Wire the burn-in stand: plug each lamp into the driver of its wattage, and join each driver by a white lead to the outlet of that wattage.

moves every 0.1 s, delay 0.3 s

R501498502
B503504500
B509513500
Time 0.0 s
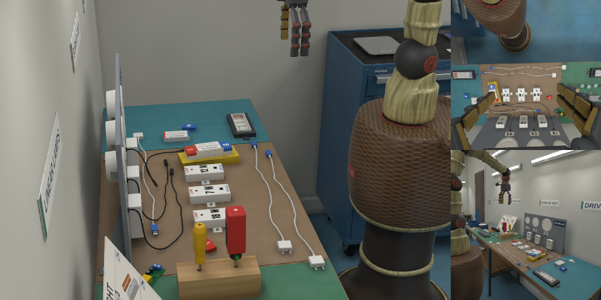C527 R539625643500600500517500401132e630542695

R500499499 B518525500
B526536500
B533544501
B536548501
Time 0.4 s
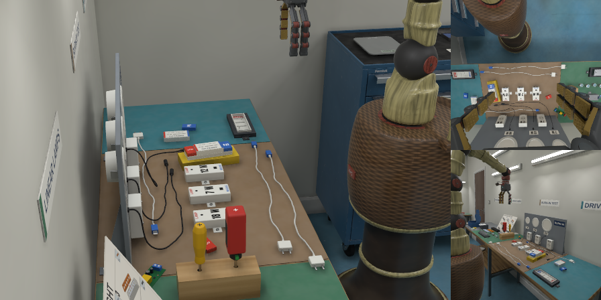C527 R537624639500600500517500402132e627542689

B535548501
B532544500
B526536500
B518525500
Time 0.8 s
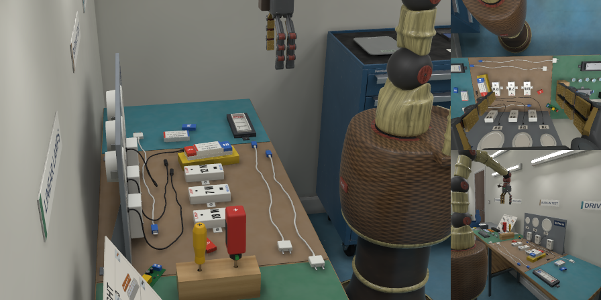C527 R525626615500600501517501402132e616542667

B509512500
hold
hold
hold
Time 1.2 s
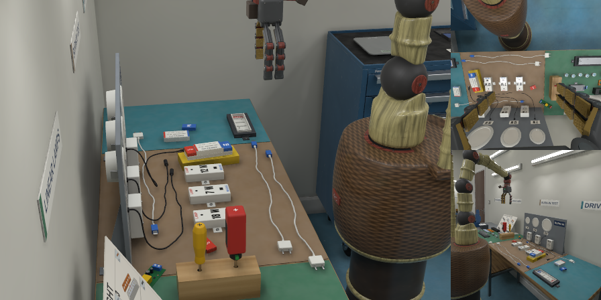C527 R520625603500600501517501402132e612542656

hold
R493509506500501500460
R486517519500504500460
R478527532500511501460
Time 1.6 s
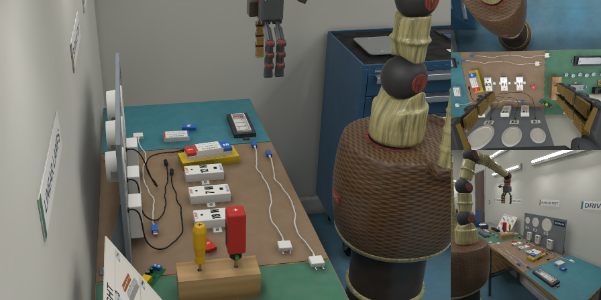C527 R520625604500600500517500402132e611542655

R473534538500518501500
R471539539501524502500
R471540538502527502460
R472539538502529502460
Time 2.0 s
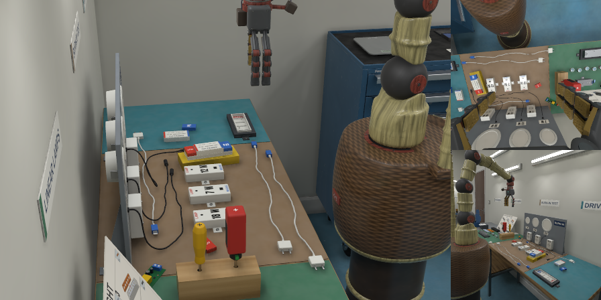C527 R512636614500600500503500400126e606543655

R471539539501529502460
R471539540501529503460
R470539540502528503460
R470538539502528502460
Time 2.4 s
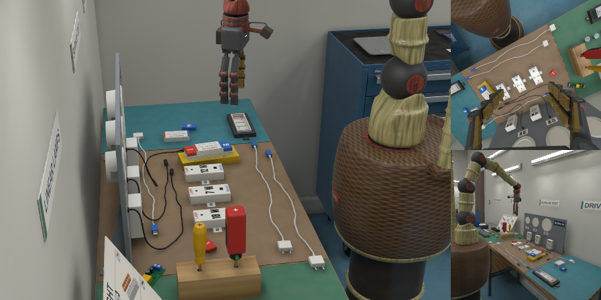C527 R499653630499600502463501407092e595546655

R470539538501529502460
R471539539501529502500
R471539539502528502500
R471539539502528502500
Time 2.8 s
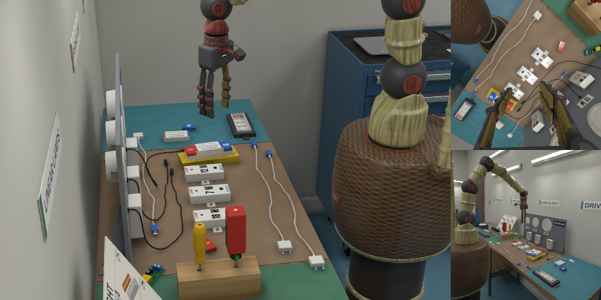C527 R487670646499600504429502430055e580552656

R470539538502528503500
R470538538501524503500
R470539538501518502500
R470539539501510501500
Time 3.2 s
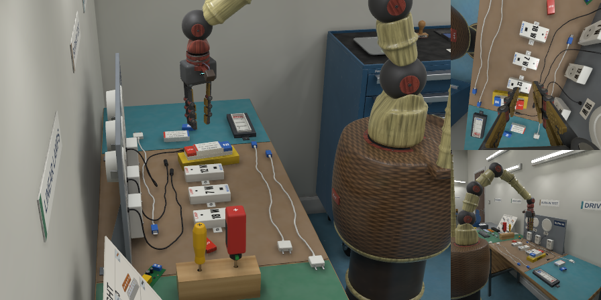C527 R474687662499600506407502464033e564561660

R470539539501504501500
R470539538
R471540537
R473542535
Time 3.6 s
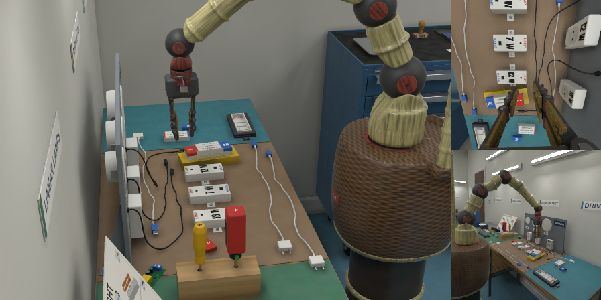C527 R462704678500600506402501481033e548573667

R476543531
R484537521
R492528510
R498514502
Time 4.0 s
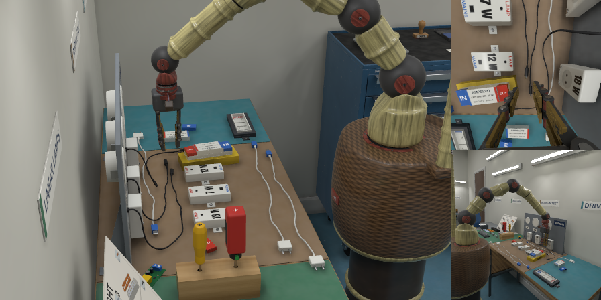C527 R451722693500600506402502481033e535590676

hold
hold
hold
hold
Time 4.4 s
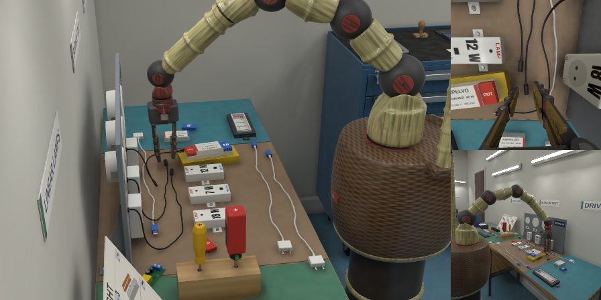C527 R448730696499600507402501481033e531595677

hold
R501497499
R501496499
hold
hold
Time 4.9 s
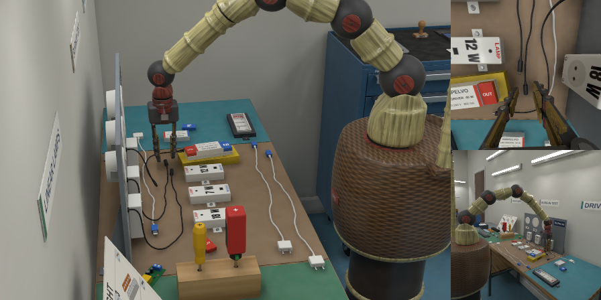C527 R448730696499600507402500481033e531595677

hold
R502499499500500501486
R502502499
R502503499
R501504499
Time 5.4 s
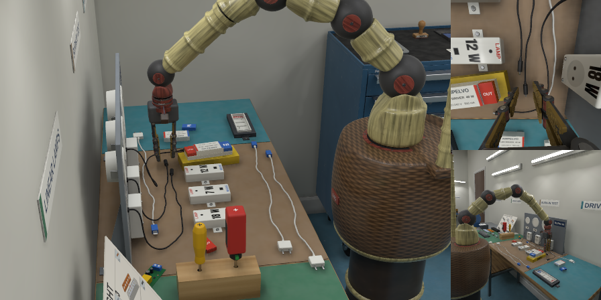C527 R448730696499600507402500481033e531595677

R501504499
R501504499
R501504499
R501504499
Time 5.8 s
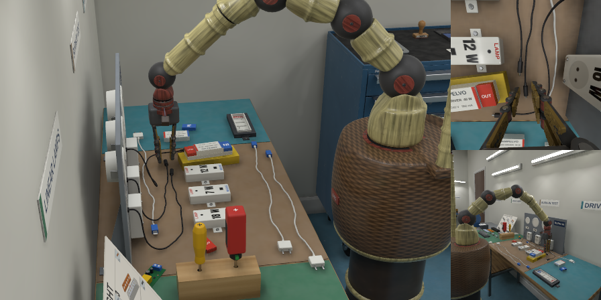C527 R448732696498600507402500481019e531596677

R502504499
R502503499
R501502499
R501503500
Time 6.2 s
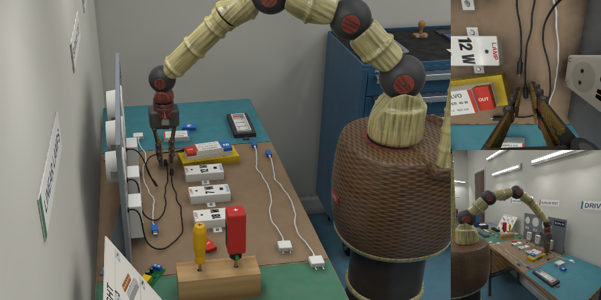C527 R448735696498600507402500481019e530598677

R501503500
R501503500
R501502499
R501503499
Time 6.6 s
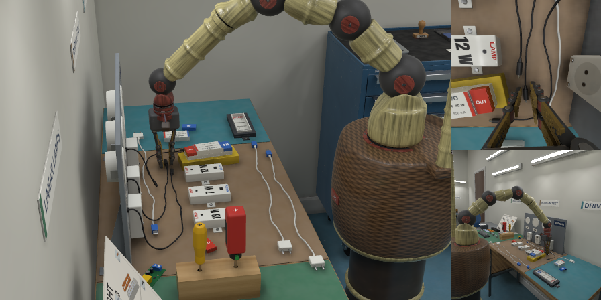C527 R448737696498600507402500481019e529599677

R501498499
R502498499
hold
hold
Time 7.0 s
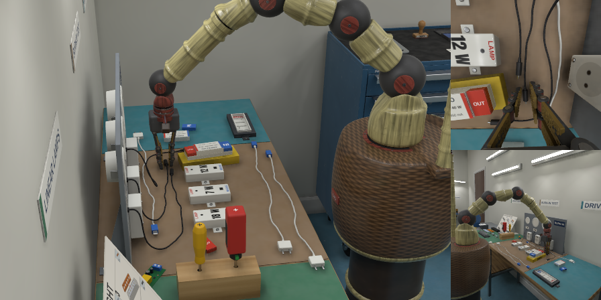C527 R448737696498600507402499481019e529599678

hold
hold
hold
R501499499500500500480
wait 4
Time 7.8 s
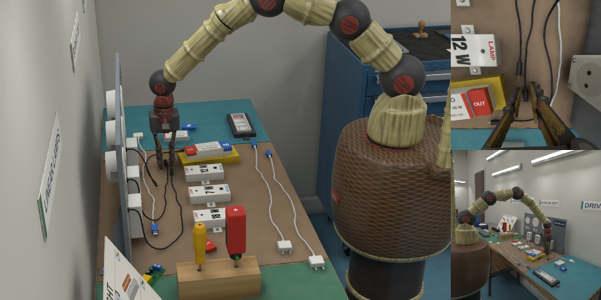C527 R448737696498600507402500481019e529599677

hold
hold
hold
hold
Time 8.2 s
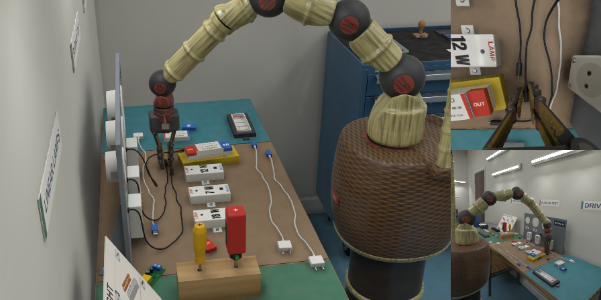C527 R448737695498600507402500481012e529599677

hold
hold
hold
R502498500
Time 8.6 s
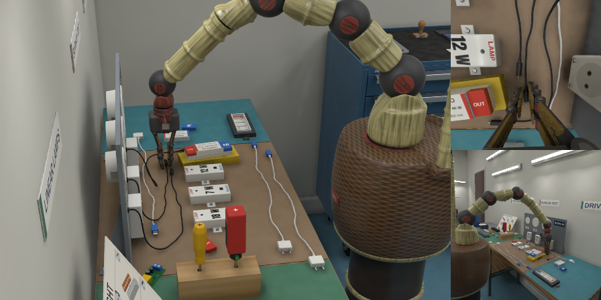C527 R448737695498600507402500481011e529599677

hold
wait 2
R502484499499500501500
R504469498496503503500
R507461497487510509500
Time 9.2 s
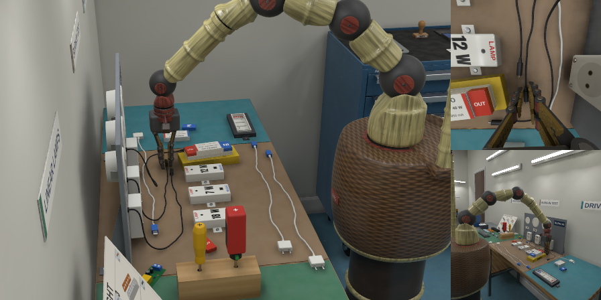C527 R449737696498600507402500481011e529599678

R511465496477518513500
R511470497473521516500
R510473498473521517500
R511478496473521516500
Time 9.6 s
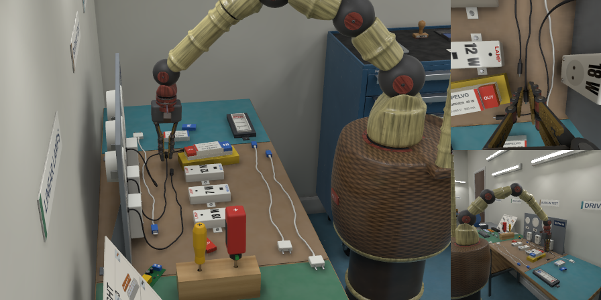C527 R450727695490599496401489491012e539587682

R511479494474520516500
R513481492474520516500
R516482490474520517500
R518486487473521517500
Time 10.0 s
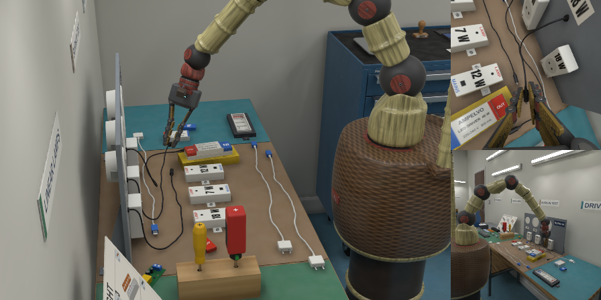C527 R455716693462586467409470528012e552580690

R520492484472522518500
R522499482471523518500
R523502481471523519500
R523506481472523519500
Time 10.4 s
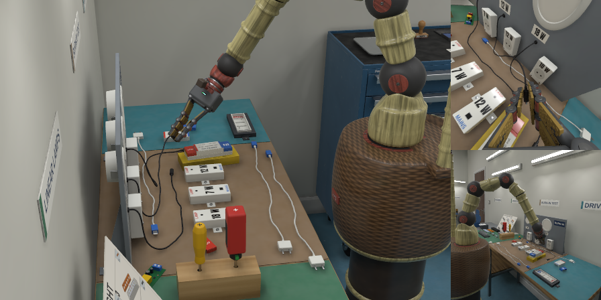C527 R461710689432559456430468564011e561583693

R523516481473523518500
R520524485477519515500
R513529491487511509500
R506525496
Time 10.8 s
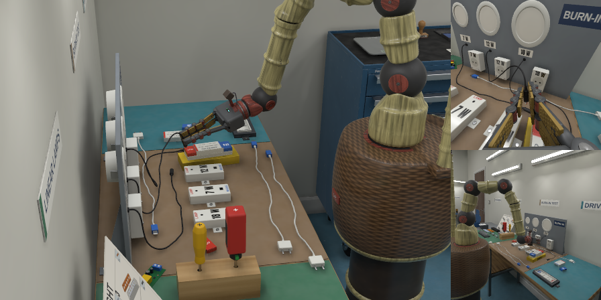C527 R470712681409522466463486592011e558599691

R502513499
R502503500
hold
hold
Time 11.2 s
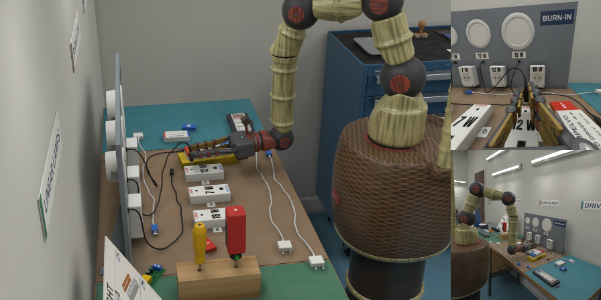C527 R474723678403506477476498597011e551614690

hold
hold
R500498499
Re522506489
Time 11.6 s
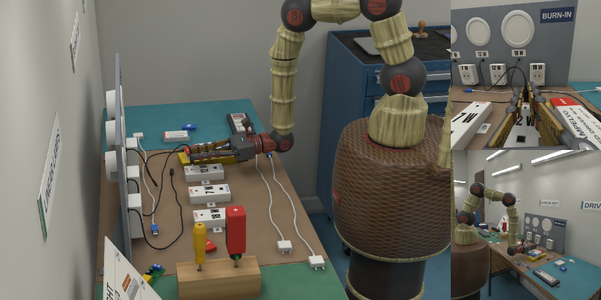C527 R474723678403507476476498597011e551614690

Re522506489
Re519506491
Re514505493
Re512505494
Re513505494
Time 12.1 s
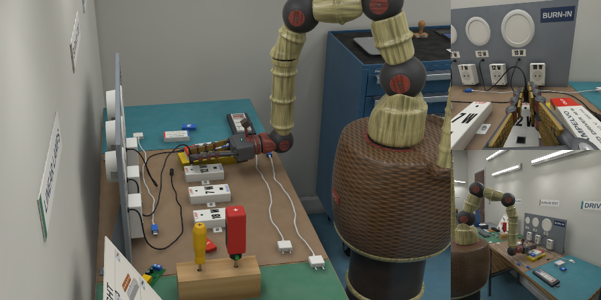C527 R474723678403507476476498597011e554615689

hold
R502499499
R502500498499500500500
R502502498
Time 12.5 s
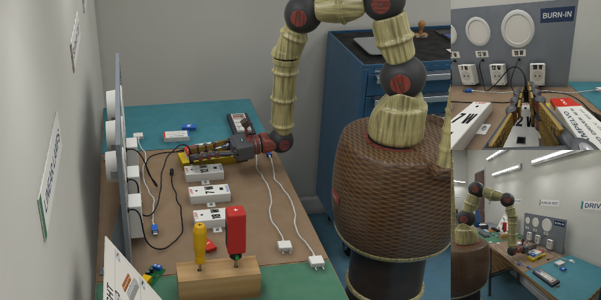C527 R474723678403507476476498597011e554615689

R502503498
R501504499
R501504500
R501504500
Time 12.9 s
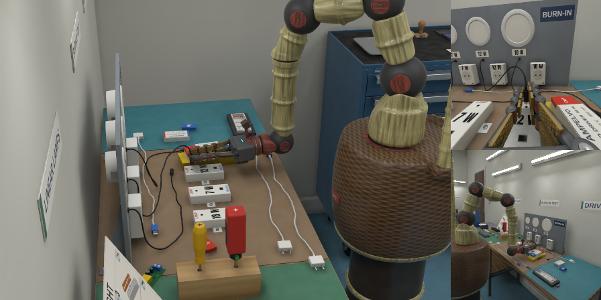C527 R474724677403507476476499597011e553616689

R501503499
R501503499
R502505499
R502506499
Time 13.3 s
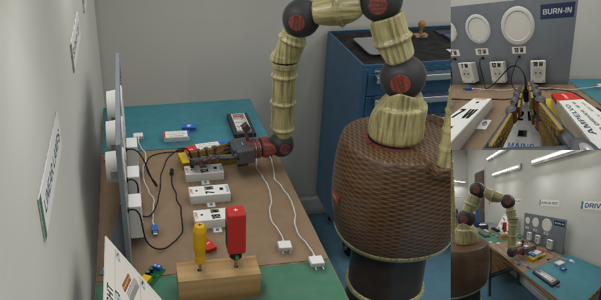C527 R474726677403506476476499597011e552618689

R503508499
R504508500
R504509500
R504506500
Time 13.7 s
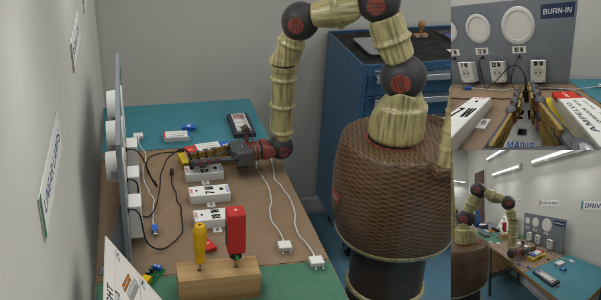C527 R474728677403505476476499597011e552620689

hold
hold
R503503499500500497510
R502500499500500497511
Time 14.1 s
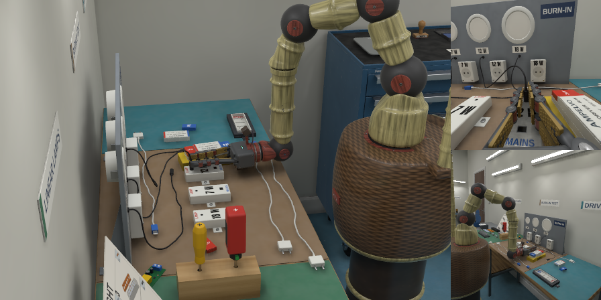C527 R474729677403504476476499597011e551622690

R502499498
hold
R502499499
hold
hold
